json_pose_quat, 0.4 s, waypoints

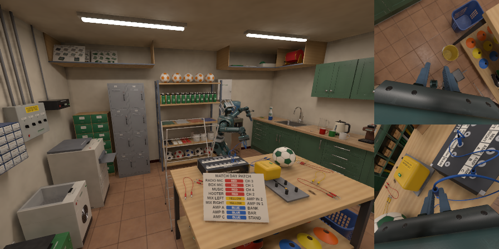R 376 -761 215, 24 -68 -70, -94 2 -34, 12. L 407 203 315, 43 -4 -90, -9 -100 0, 32. Base. Camera 432 -2506 862, -39 89 -23, 92 39 -1
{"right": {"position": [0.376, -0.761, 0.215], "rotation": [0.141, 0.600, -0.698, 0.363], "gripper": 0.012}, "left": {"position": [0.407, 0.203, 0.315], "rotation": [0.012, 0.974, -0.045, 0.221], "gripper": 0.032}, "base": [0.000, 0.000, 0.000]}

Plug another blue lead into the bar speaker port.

{"right": {"position": [0.366, -0.775, 0.235], "rotation": [0.208, 0.746, -0.532, 0.343], "gripper": 0.000}}
